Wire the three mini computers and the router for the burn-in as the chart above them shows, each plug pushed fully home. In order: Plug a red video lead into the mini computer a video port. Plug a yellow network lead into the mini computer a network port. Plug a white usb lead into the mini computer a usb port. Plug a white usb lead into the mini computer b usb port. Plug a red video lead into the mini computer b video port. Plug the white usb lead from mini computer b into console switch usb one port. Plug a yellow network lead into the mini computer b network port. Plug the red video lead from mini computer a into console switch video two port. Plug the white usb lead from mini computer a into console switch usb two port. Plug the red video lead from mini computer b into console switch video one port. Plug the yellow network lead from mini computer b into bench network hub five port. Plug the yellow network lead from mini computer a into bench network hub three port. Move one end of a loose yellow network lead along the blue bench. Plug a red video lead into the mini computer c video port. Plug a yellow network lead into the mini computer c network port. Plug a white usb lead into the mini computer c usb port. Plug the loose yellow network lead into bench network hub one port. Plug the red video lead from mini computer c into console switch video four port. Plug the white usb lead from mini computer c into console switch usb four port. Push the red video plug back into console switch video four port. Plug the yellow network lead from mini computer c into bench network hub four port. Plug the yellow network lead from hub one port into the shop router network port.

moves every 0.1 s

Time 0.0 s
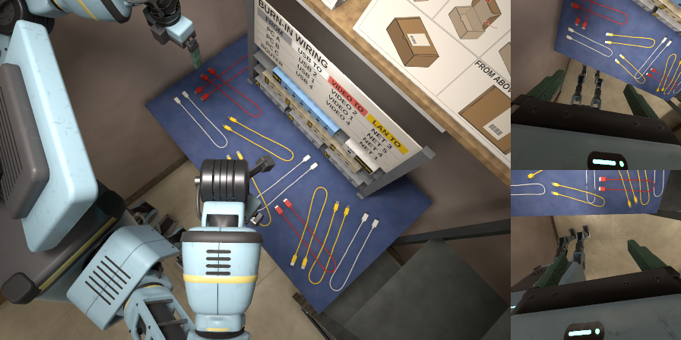C574 R485672282500600500579500438110e479627206 L448676383500600500579500439110e372635379

hold
B500499499
B500495497
B499489494
B498484492
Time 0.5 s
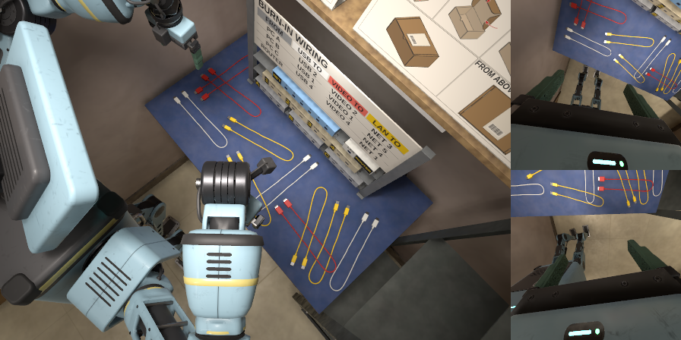C574 R486672280500600500578500438110e480627203 L450676381500600499578499438110e375635378

B498479489
B497474486
B497471484
B497468483
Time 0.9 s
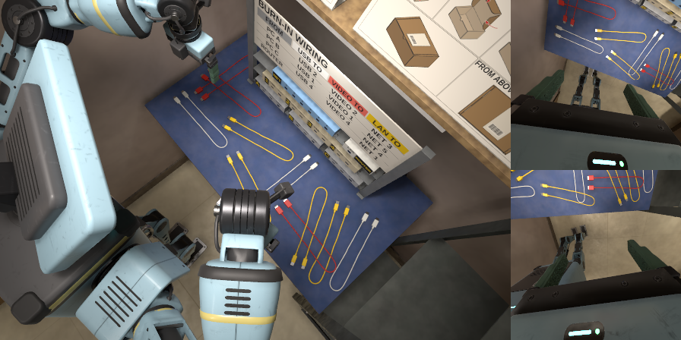C574 R494672268500600500576500435110e484627192 L462676371500600499576500435110e386635370

B497466482
B496464480
B496463480
B496463480
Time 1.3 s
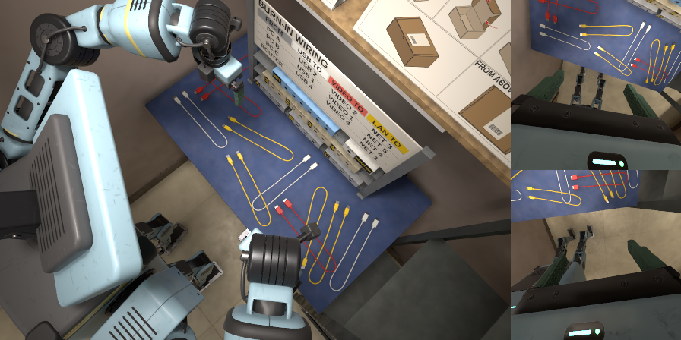C574 R504672250500600500572500430110e490627175 L478676355500600500572500431110e402635359

B496464480
B496465481
B497467482
B497470484
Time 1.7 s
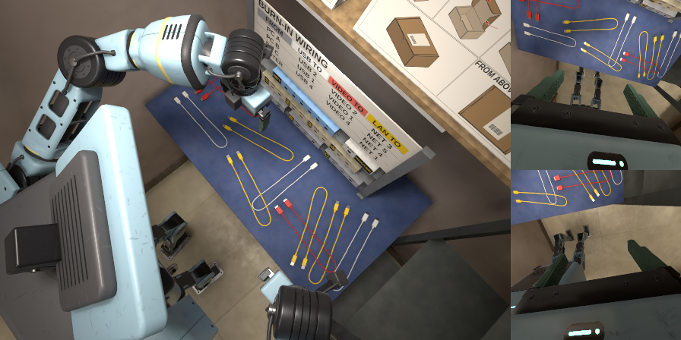C574 R513672232500600500568500427110e495627158 L493676338500600500568500427110e418635347

B497474486
B498479488
B498483491
B499488494
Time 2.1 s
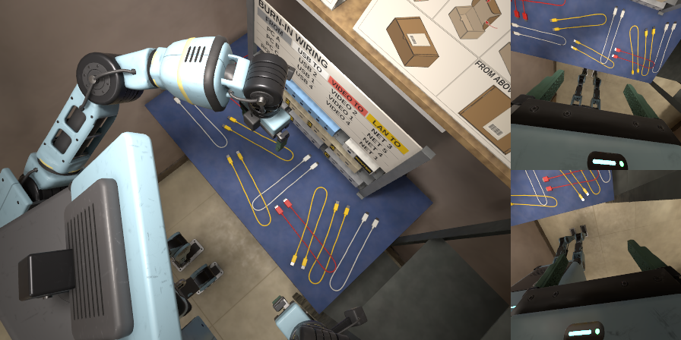C574 R518672220500600500565500424110e497627147 L502676327500600500565500424110e427635338

B499493496
hold
hold
hold
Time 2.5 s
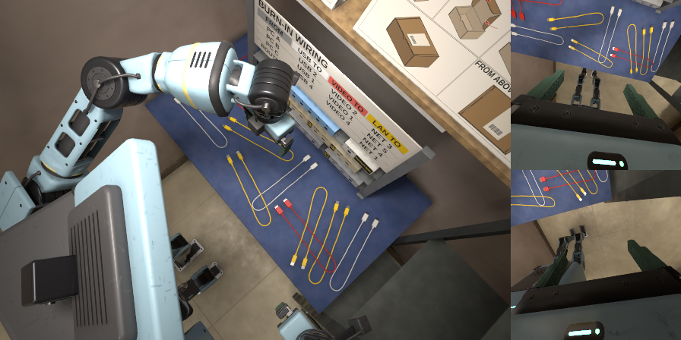C574 R519672218500600500565500424110e497627145 L504676325500600500565500424110e429635337

hold
hold
R500515500504505504460 L495504511498492499460
R499530501509511508460 L489509523495484497460
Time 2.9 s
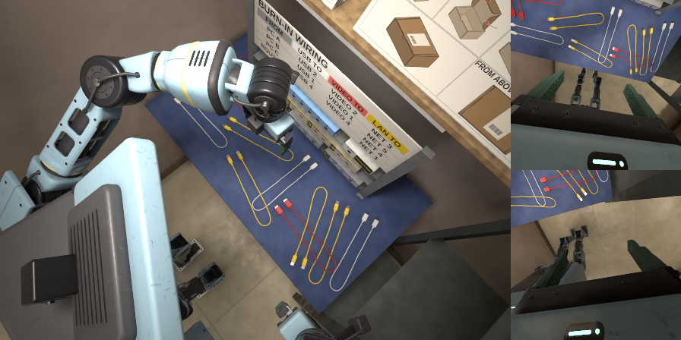C574 R519674218498600502562503422103e498628144 L503676327501600499568499426110e427636338

R497540504514516511460 L485515529491478497460
R496543506516520513460e513552471 L483518528489475497460
R494540507516522514460e510556473 L484520525488474497460
R493532509515520513473e499541478 L487519518487476497466
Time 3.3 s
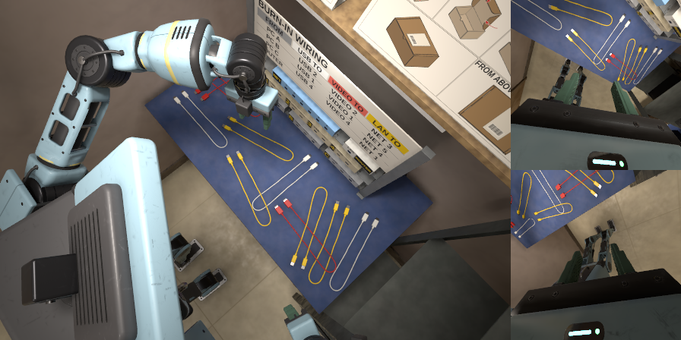C574 R518690220485596523540527413053e504650133 L497683337507599487587488451060e415640352

R493526510514519512500e486518482 L489519513487478498500
R493524512514522514500e478504484 L489521510486476498500
R494523515516526517500e477498488 L490523507482472498500
R494521518516528520500e480497490 L492527503479470499500
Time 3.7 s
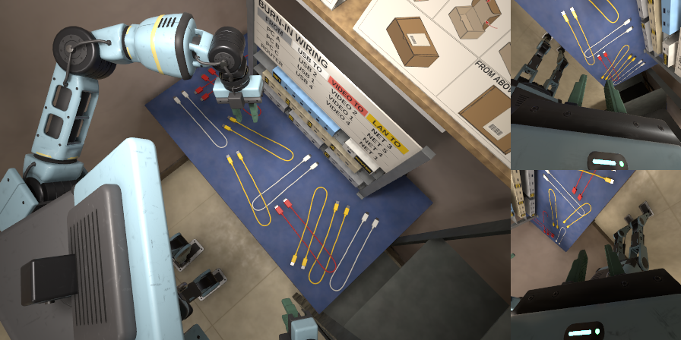C574 R514702227477582553498554416033e497654126 L492693343520593469597478495033e404647362

R496517519516529521500 L495524500478470499500e472519518
R499514518514529522500 L498523496477470500500e474518515
R503511517513529523500 L500519494476471501500e477518512
R509510516512529524500 L501519493476471502500
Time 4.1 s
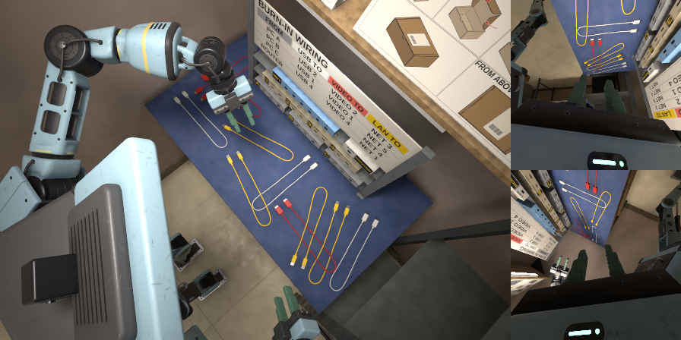C574 R512708235481560577446560440033e493654124 L491703342537579452588485544033e393655368

R516508514512529525500 L504515492475472503500
R520509512510528525500 L505515492474473504500
R522510511509528526500 L506512493474473504500
R520511510509527527500 L506511493474473504500
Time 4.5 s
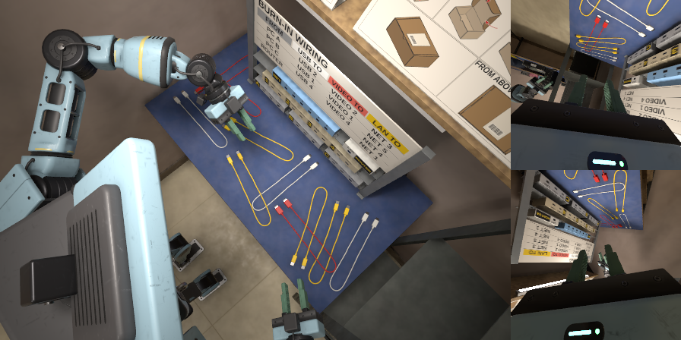C574 R520712241497543590409537479033e496660124 L493709338555562445562513577033e386663372

R519513508509526528500 L507510494474474505500
R518515507508525529500 L508509495473474506500e492509503
R516517508508524530500 L508509497473475506500
R513518508508523531500 L507509498473475506500
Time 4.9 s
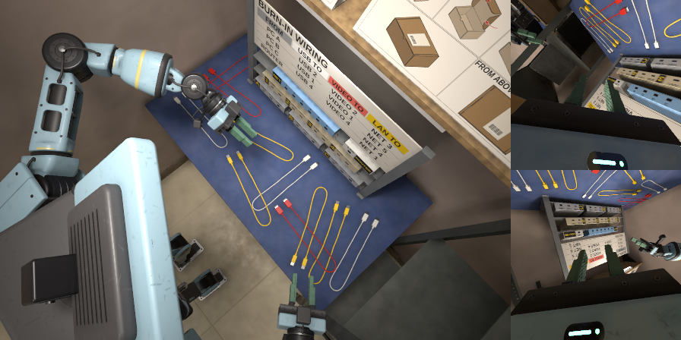C574 R527717244512536593401500513033e501670124 L496712336570548447532546583033e382668373

R511518508508522531500 L506507500472475506500
R509520508508522532500 L506508501471476506500
R506522509508522532500 L506509503471477506500
R504522510507521532500 L505510504472477506500
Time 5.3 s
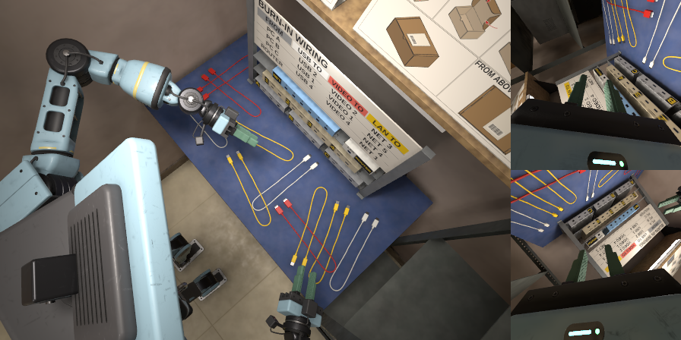C574 R532726248528535590426448543033e505682126 L499717337585534460495582557033e380674374

R502521510507520533500 L503510505472476506500
R501522510508521533500 L501511506471476505500
R499521510508521532500 L500512507471477505500
R497520511508521532500 L499514509471477505500
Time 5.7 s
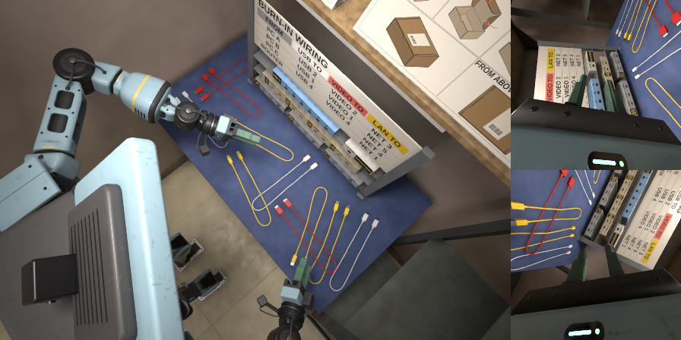C574 R532735253535541584474418551033e515685134 L499722339593528478474596512033e377685374

R495520512508521533500 L498513509471477504500
R493519512508522533500 L495515509471477504500
R492517512509522532500 L494516510471477503500
R491516512509523531500 L492517510471476503500
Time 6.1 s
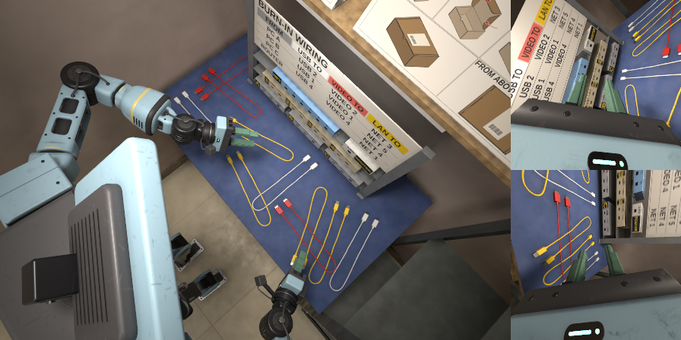C574 R530743258539550578531414540033e524687145 L498728343596529499473588462033e374698373

R491515513509524530500 L489519510471475503500
R495515512509525529500 L487519509472475502500
R502516512509527527500e516509530 L485520509473475501500
R507515512510529525500e514510531 L482521510473474501500
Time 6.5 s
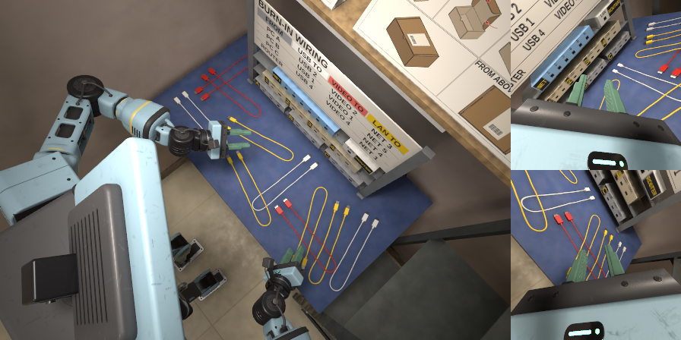C574 R528750263543558569575434509033e532691157 L492736347591537520492562422033e372709370

R508513513511530524500e512512530 L480522510473473501500
R507512514512530523500 L477523509474473501500
R507510516513531521500 L474524507475472500500e497516492
R507506518515531519500 L472523507476471500500
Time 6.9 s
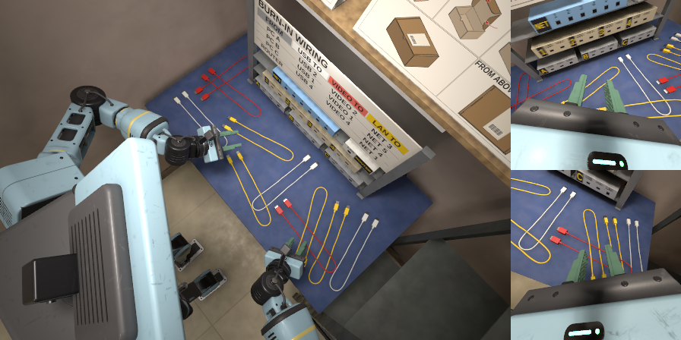C574 R531755269550563559586465463033e536697170 L482746351578549538527528408033e370717366

R506504519516531518500 L469524506477470500500
R505504517515527516500 L470523505480473501500
R503501514513521511500 L475516503485479500500
R502500509508514507500 L484510501491486500500
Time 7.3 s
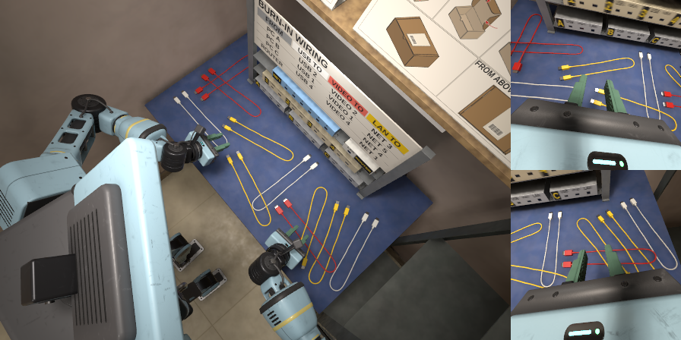C574 R533756276557564551569496428033e536705180 L470755353561562549561502421033e368723363

hold
R500500501 L499501500
hold
hold
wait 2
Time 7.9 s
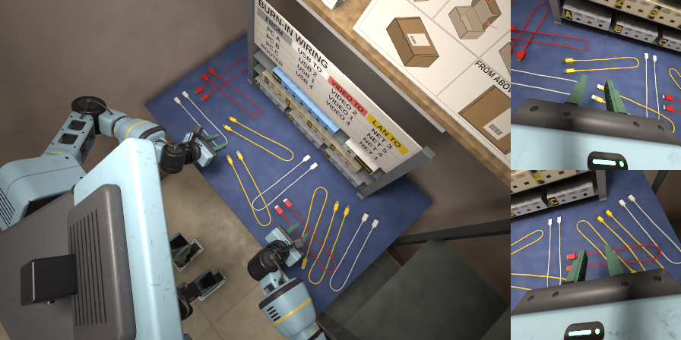C574 R533756277558565550565500424033e536706182 L468756353558564550565500424033e368723362

Le499508495
Le496518488
Le495524483
Le495524481
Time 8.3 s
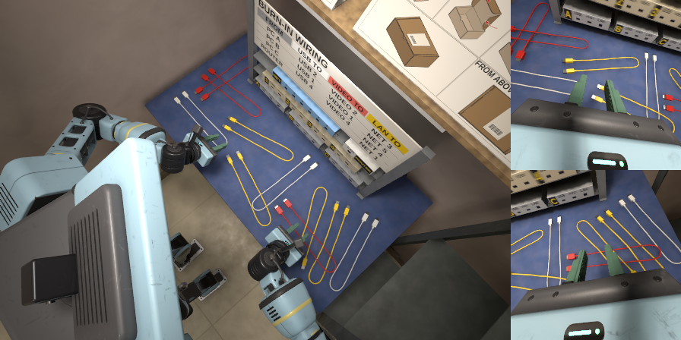C574 R533756277558565550565500424033e536706182 L468756353558564550565500424033e366730358

Le496525479
Le497525477
Le498526475
Le499525473
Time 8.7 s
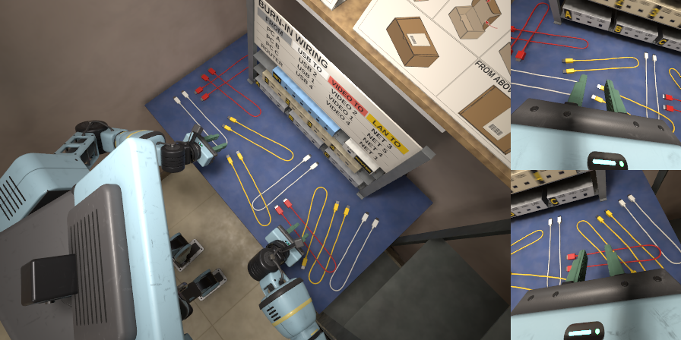C574 R533756277558565550565500424033e536706182 L468756353558564550565500424033e365740349

Le501525471
Le502523471
L500501500
hold
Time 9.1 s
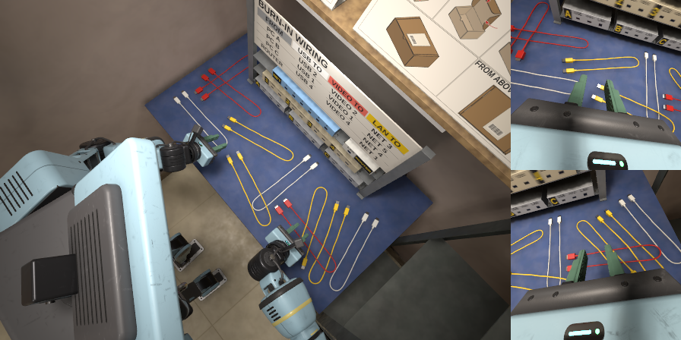C574 R533756277558565550565500424033e536706182 L468756353558564550565500424033e365749338

hold
hold
hold
Re495512495
Re490523491 Le501502497
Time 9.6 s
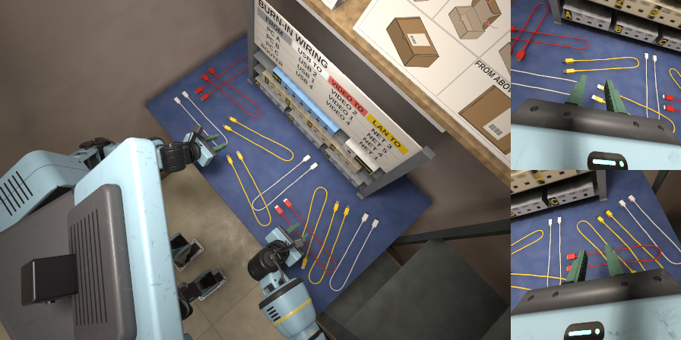C574 R533756278558565550565500424033e536708181 L468756353558564550565500424033e365749338

Re488526491
Re487524492
R499500500e486524493
Re485525494
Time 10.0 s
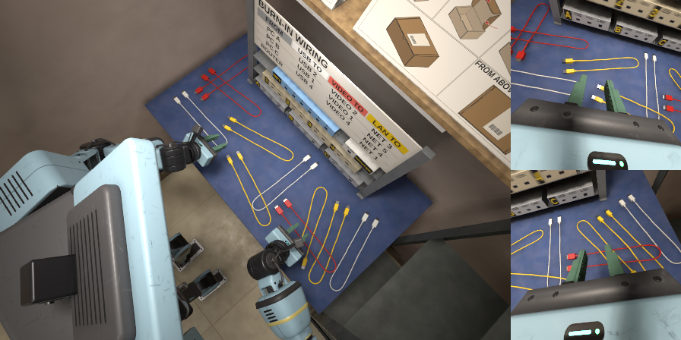C574 R533756278558565550565500424033e530719178 L468756353559564550565500424033e365749338

R499502500e484526494
Re483525495
Re482525496
Re480526497
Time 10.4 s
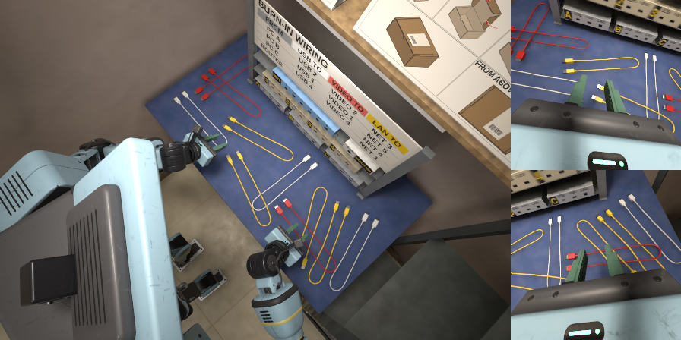C574 R533756277558565550565500424033e523729176 L468756353558564550565500424033e365749338

R499501501500499500500e478527498
Re476526500
Re474526502
Re473526504
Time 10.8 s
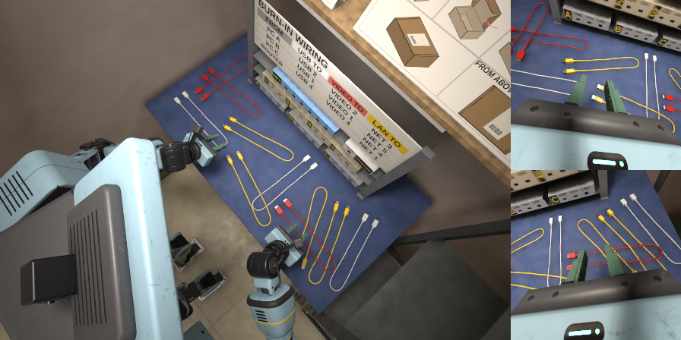C574 R533756278557565550566500425033e513741176 L468756353559564550565500424033e365749338

R499501500e471526505
Re469525507
Re478516506
hold
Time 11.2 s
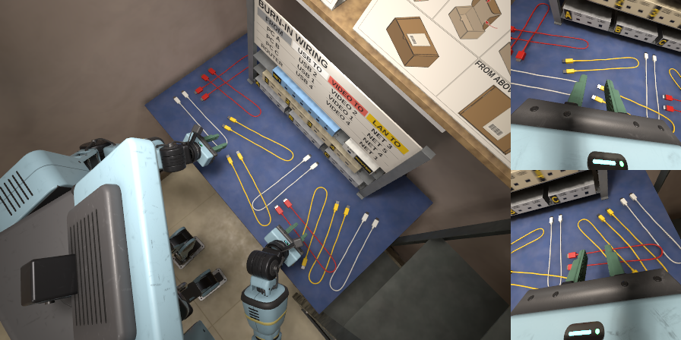C574 R533756277558565550565500424033e502750178 L468756353558564550565500424033e365749338

hold
hold
B508503500
B521508500
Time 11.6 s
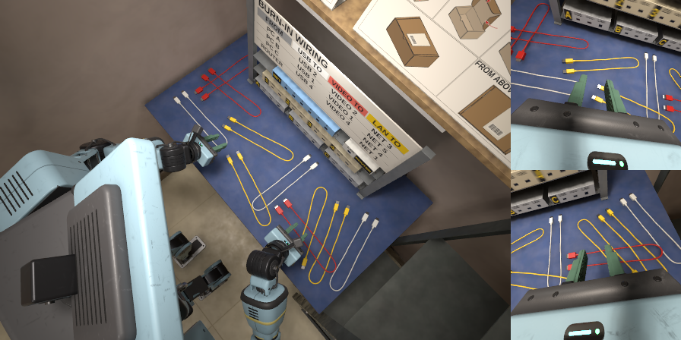C574 R534756278558564550565500424033e502750179 L468756354559564550565500424033e366749339

B536513500
B547517500
B551518500
B546516500
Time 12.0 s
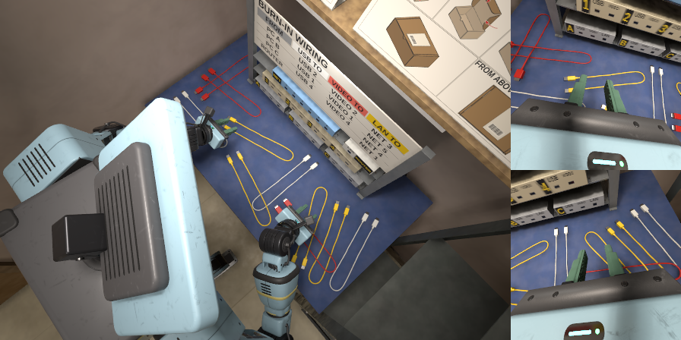C574 R544756295558564550565500424033e511750196 L478756371558564550565500424033e375749355

B536513500
B521508500
hold
hold
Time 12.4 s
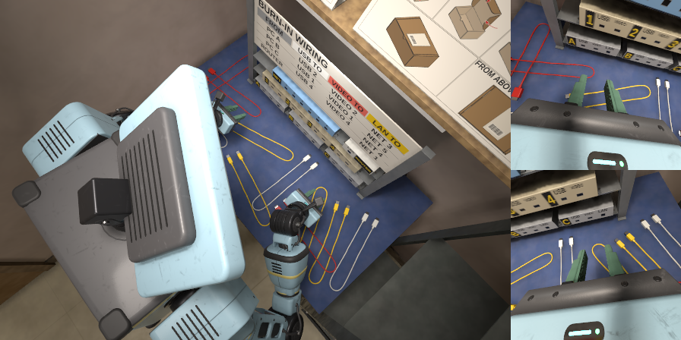C574 R549757306558565550565500424033e517750206 L484757382558564550565500424033e381749365

hold
hold
hold
hold
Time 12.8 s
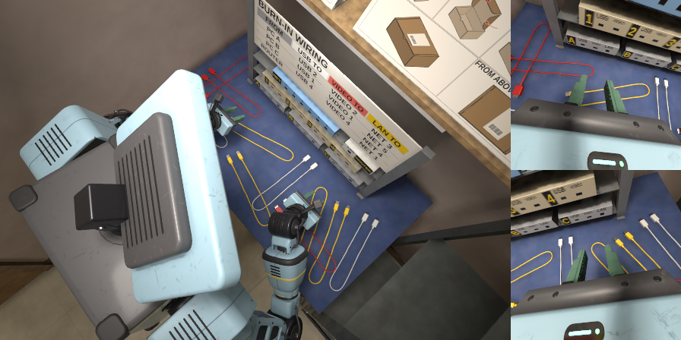C574 R549756304558564550565500424033e517750205 L484756380558564550565500424033e380749365

hold
hold
hold
hold
